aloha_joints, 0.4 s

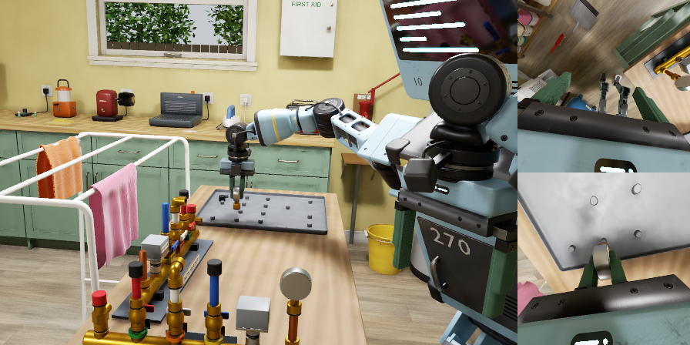R joints 72 109 -70 66 -66 74 82, 215 -802 99, 0 1 -100, -80 59 0, 20. L joints 133 39 -72 96 -74 115 -118, 487 209 323, 0 0 -100, 0 -100 0, 110. Torso joints 384. Base. Camera 904 504 556, -49 -83 -25, -87 50 4
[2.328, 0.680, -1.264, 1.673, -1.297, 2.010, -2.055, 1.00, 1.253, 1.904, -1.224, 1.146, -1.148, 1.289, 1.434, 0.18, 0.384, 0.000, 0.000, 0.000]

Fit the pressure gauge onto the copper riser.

[2.329, 0.681, -1.263, 1.672, -1.297, 2.010, -2.056, 1.00, 1.156, 1.957, -1.075, 1.185, -1.131, 1.353, 1.471, 0.08, 0.384, 0.000, 0.000, 0.000]
